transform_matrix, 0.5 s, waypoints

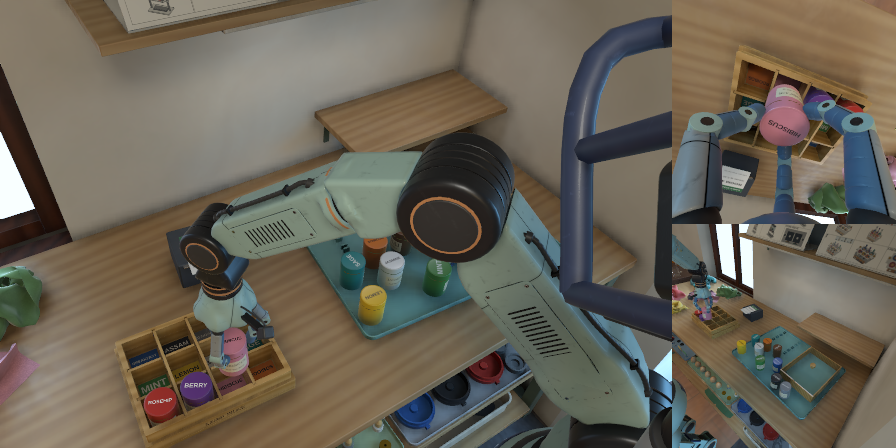R 493 245 167, 0 0 -100, 37 93 0, 46, tips 0 -31 145, 28 15 146, -26 16 146. Base. Camera 15 490 974, 50 -50 -71, -66 -75 5
matrix: -0.927 0.375 -0.002 0.493 0.375 0.927 0.001 0.245 0.002 0.000 -1.000 0.167; gripper: 0.046; thumb: 0.000 -0.031 0.145; index: 0.028 0.015 0.146; middle: -0.026 0.016 0.146
base: 0.000 0.000 0.000

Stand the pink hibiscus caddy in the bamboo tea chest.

matrix: -0.926 0.377 0.001 0.494 0.377 0.926 0.007 0.253 0.002 0.007 -1.000 0.160; gripper: 0.032; thumb: 0.000 -0.003 0.132; index: -0.008 -0.007 0.123; middle: 0.009 -0.004 0.124
